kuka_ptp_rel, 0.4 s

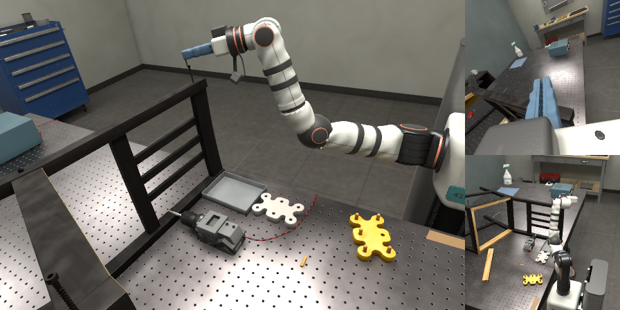R joints 107 54 62 -16 -80 -4, 257 -709 404, 39 -90 -19, -92 -38 -9, 3. Torso joints 529. Camera 876 -181 627, -68 -47 -56, -51 86 -10

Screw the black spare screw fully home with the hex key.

PTP_REL {A1 20.82, A2 7.44, A3 -11.22, A4 32.02, A5 -6.98, A6 -23.28}
GRIP(0.3)
